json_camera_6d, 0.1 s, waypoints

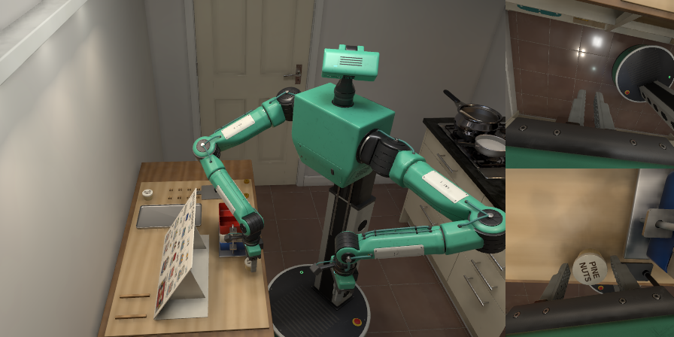R -7 378 1672, -2 82 57, -28 -56 78, 64. L 266 396 1303, -2 82 57, -8 -57 82, 14. Base. Camera 1308, 2 -82 -57
{"right": {"position": [-0.007, 0.378, 1.672], "rotation": [-0.959, 0.146, -0.242, -0.282, -0.556, 0.782], "gripper": 0.064}, "left": {"position": [0.266, 0.396, 1.303], "rotation": [-0.996, 0.029, -0.080, -0.082, -0.573, 0.815], "gripper": 0.014}, "base": [0.000, 0.000, 0.000]}

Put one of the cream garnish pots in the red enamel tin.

{"right": {"position": [-0.007, 0.377, 1.671], "rotation": [-0.962, 0.139, -0.237, -0.273, -0.562, 0.781], "gripper": 0.059}, "left": {"position": [0.266, 0.396, 1.303], "rotation": [-0.997, 0.026, -0.078, -0.078, -0.571, 0.817], "gripper": 0.014}, "base": [0.000, 0.000, 0.000]}
